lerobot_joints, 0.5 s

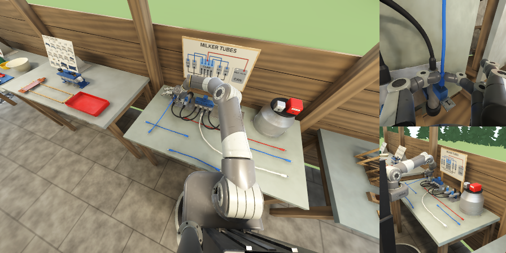R joints 2 75 38 54 -17 46 -75, 814 330 85, 18 56 -81, 27 76 59, 5, tips 0 -16 157, 30 95 176, 0 12 159, -30 105 172. Torso joints 826. Base. Head 2 56. Camera 11 159 863, 56 2 -83, 3 -100 0
{"j1.pos": 2.4, "j2.pos": 74.7, "j3.pos": 37.8, "j4.pos": 54.0, "j5.pos": -17.2, "j6.pos": 46.3, "j7.pos": -75.0, "grip.pos": 3, "thumb_x.pos": 0.0, "thumb_y.pos": -16.1, "thumb_z.pos": 156.7, "index_x.pos": 30.3, "index_y.pos": 95.1, "index_z.pos": 176.0, "middle_x.pos": 0.0, "middle_y.pos": 11.9, "middle_z.pos": 159.3, "ring_x.pos": -30.3, "ring_y.pos": 105.2, "ring_z.pos": 172.1, "t1.pos": 826.1, "forward.pos": 0.0, "left.pos": 0.0, "turn_left.pos": 0.0, "pan.pos": 2.0, "tilt.pos": 56.0}

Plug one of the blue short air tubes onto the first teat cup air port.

{"j1.pos": 1.5, "j2.pos": 76.8, "j3.pos": 37.6, "j4.pos": 48.4, "j5.pos": -18.0, "j6.pos": 50.2, "j7.pos": -77.1, "grip.pos": 0, "thumb_x.pos": 0.0, "thumb_y.pos": 0.7, "thumb_z.pos": 145.7, "index_x.pos": 30.3, "index_y.pos": 94.3, "index_z.pos": 176.4, "middle_x.pos": 0.0, "middle_y.pos": -13.6, "middle_z.pos": 142.3, "ring_x.pos": -30.3, "ring_y.pos": 108.7, "ring_z.pos": 169.5, "t1.pos": 826.2, "forward.pos": -0.2, "left.pos": 0.0, "turn_left.pos": 0.1, "pan.pos": 2.0, "tilt.pos": 55.9}
